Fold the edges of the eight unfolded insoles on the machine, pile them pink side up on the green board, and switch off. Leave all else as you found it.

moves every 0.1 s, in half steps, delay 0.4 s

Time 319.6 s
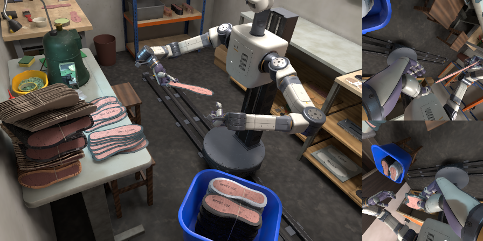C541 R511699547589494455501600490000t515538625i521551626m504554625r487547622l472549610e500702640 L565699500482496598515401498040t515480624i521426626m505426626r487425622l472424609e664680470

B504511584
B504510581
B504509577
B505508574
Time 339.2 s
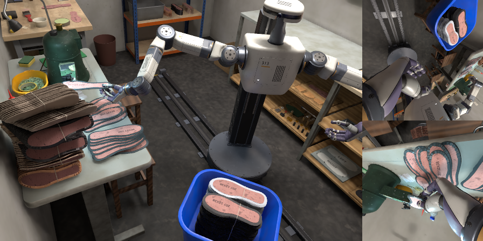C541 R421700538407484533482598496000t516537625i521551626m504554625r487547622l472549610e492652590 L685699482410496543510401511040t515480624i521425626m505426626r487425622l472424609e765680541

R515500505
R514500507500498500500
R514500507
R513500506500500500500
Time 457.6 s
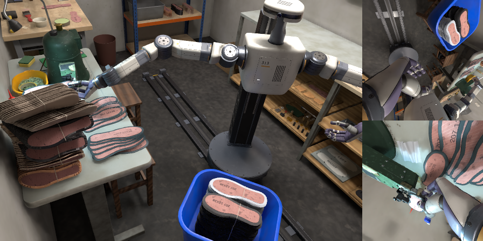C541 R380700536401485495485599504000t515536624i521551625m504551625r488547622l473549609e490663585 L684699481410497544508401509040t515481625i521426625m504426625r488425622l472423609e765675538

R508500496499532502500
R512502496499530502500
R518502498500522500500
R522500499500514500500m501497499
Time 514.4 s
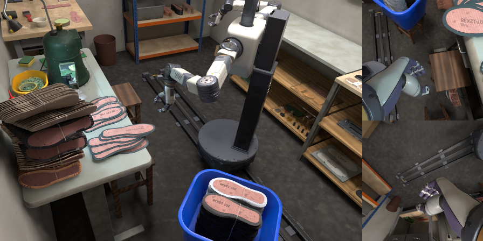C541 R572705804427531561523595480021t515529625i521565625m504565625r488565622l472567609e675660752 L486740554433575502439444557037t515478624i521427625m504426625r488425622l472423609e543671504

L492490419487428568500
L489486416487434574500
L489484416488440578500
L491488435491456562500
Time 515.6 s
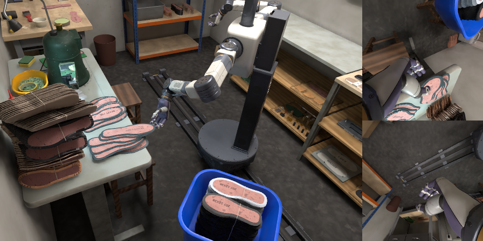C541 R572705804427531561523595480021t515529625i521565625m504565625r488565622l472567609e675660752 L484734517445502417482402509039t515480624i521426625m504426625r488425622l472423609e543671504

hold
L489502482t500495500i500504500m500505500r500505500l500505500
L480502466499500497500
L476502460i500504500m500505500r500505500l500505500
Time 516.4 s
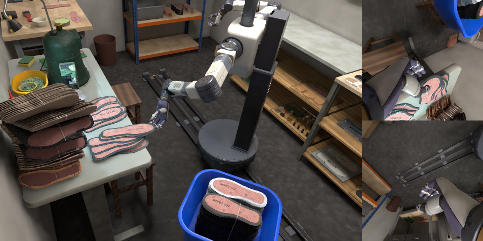C541 R572705804427531561523595480021t515529625i521565625m504565625r488565622l472567609e675660752 L482735514445502417482402509033t515477624i521429625m504429625r488429622l472427609e545670504

Lt500496500i500504500m500505500r500505500l500505500
Lt500496500i500504500m500505500r500505500l500505500
Lt500496500i500504500m500505500r500505500l500505500
Lt500496500i500504500m500505500r500505500l500505500
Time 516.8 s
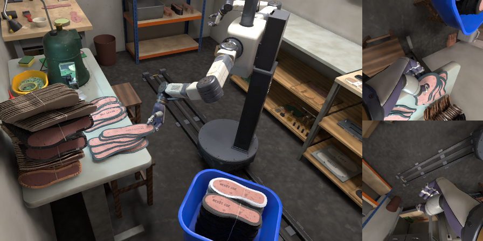C541 R572705803427531561523595480021t515529625i521565625m504565625r488565622l472567609e675660752 L478735508445503417481402510023t515473624i521434625m504435625r488435622l472433609e546670503

Lt500496500i500504500m500505500r500505500l500505500
Lt499496500i500505500m500505500r500505500l501505500
Lt499495500i500505500m500505500r500505500l501504500
Lt499500500i500505500m500500499
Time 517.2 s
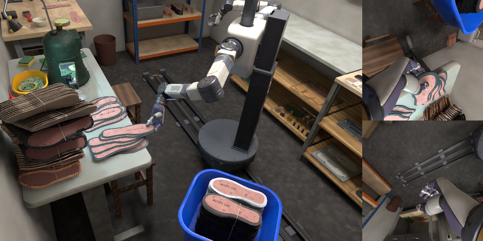C541 R572705803427531561523595480021t515529625i521565625m504565625r488565622l472567609e675660752 L478735507445503417481402510011t516467624i521439625m504442625r488442622l472440609e547670503

Lt500497499i499501500m500502499r500504500l500503500
Lt501492498i499502499m500503499r500501499l500503500
Lt501486496i499504498m500504499r500502499
Lt502483494i500507497m500505498r500503499
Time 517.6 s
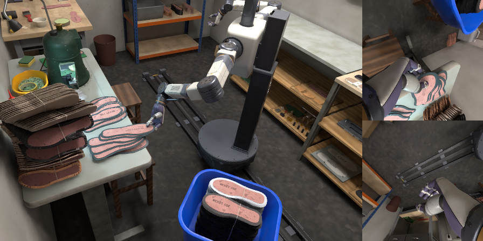C541 R572705803427531561523595480021t515529625i521565625m504565625r488565622l472567609e675660752 L478735507445503417481402510005t515465625i522444626m504446626r487447622l473446609e547670503

Lm500505497r501502499
Lt501485495i500508497m500506497r501503499l500501500
Li499508497
Lr500502499
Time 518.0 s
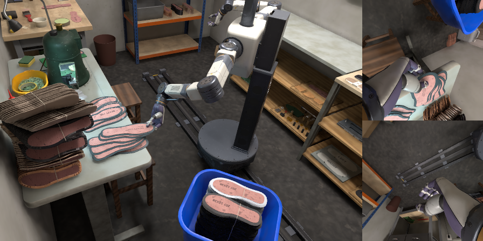C541 R572705803427531561523595480021t515529625i521565625m504565625r488565622l472567609e675660752 L478735507445503417481402510004t515464625i521444626m504447626r487448622l473449609e547670503

Lt500485495r500502499
hold
hold
hold
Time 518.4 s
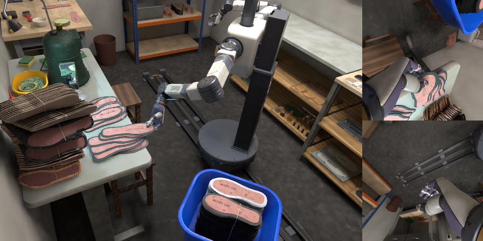C541 R572705803427531561523595480021t515529625i521565625m504565625r488565622l472567609e675660752 L478735507445503417481402510003t516464625i521445625m503447626r488449622l473450609e547670503

hold
hold
hold
Lt499485495
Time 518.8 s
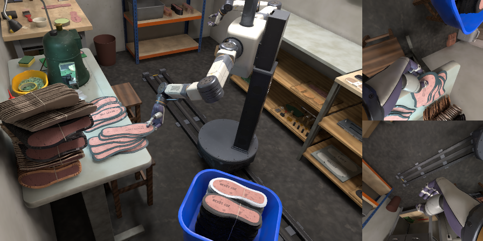C541 R572705803427531561523595480021t515529625i521565625m504565625r488565622l472567609e675660752 L478735507445503417481402510003t516464625i521445625m503447626r487449622l473450609e547670503

hold
hold
hold
hold
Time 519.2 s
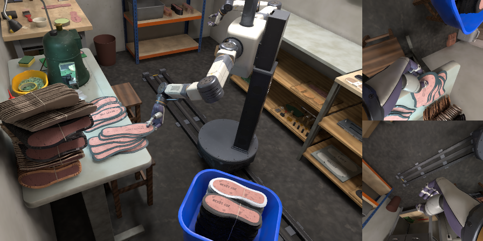C541 R572705803427531561523595480021t515529625i521565625m504565625r488565622l472567609e675660752 L478735507445503417481402510003t516464625i521445625m503447626r487449622l473450609e547670503

hold
hold
hold
Lt499485495m501506497
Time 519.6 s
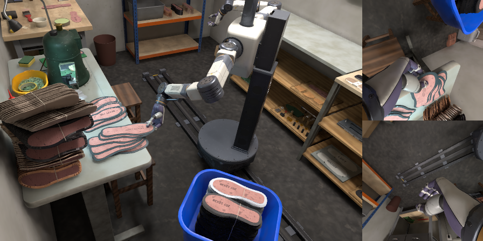C541 R572705803427531561523595480021t515529625i521565625m504565625r488565622l472567609e675660752 L478735507445503417481402510003t515464625i521445625m503447626r487449622l473450609e547670503

hold
hold
hold
hold
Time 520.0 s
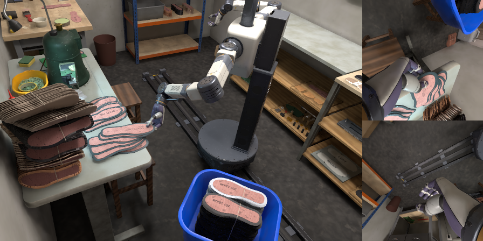C541 R572705803427531561523595480021t515529625i521565625m504565625r488565622l472567609e675660752 L478735507445503417481402510003t515464625i521445625m503447626r487449622l473450609e547670503

hold
hold
hold
hold
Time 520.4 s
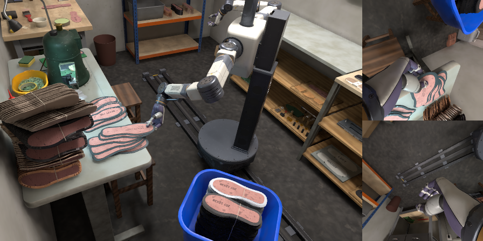C541 R572705803427531561523595480021t515529625i521565625m504565625r488565622l472567609e675660752 L478735507445503417481402510003t515464625i521445625m504447626r487449622l473450609e547670503

hold
hold
Lt499485495
hold
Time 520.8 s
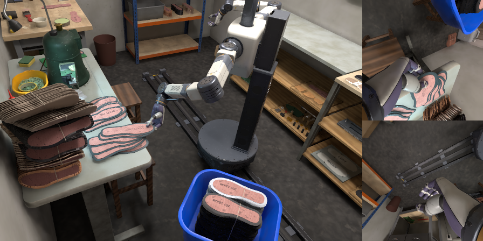C541 R572705803427531561523595480021t515529625i521565625m504565625r488565622l472567609e675660752 L478735507445503417481402510003t515464625i521445625m504447626r487449622l473450609e547670503

hold
hold
hold
hold
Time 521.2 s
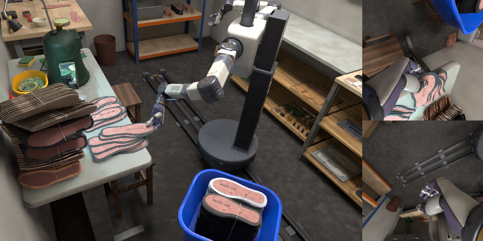C541 R572705803427531561523595480021t515529625i521565625m504565625r488565622l472567609e675660752 L478735507445503417481402510003t515464625i521445625m504447626r487449622l473450609e547670503

Li500507498
hold
hold
hold
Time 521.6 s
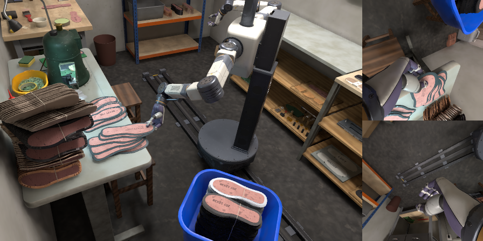C541 R572705803427531561523595480021t515529625i521565625m504565625r488565622l472567609e675660752 L478735507445503417481402510003t514464625i521445625m504447626r487449622l473450609e547670503

hold
hold
Lt500487496i499506498m501505498
Lt500495499i500502499m500502499r500501500
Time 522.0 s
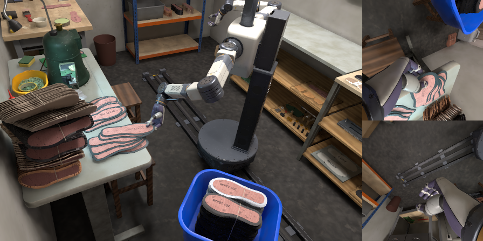C541 R572705803427531561523595480021t515529625i521565625m504565625r488565622l472567609e675660752 L478735507445503417481402510003t514464625i521445626m504447626r487449622l473450609e547670503

Lt500501500i500499500m500499500r500499500l500499500
Lt500503500i500497500m500497500r500497500l500497500
Lt500504500i500495500m500495500r500496500l499495500
Lt500508500i500491500m500489500r500488500l499485501
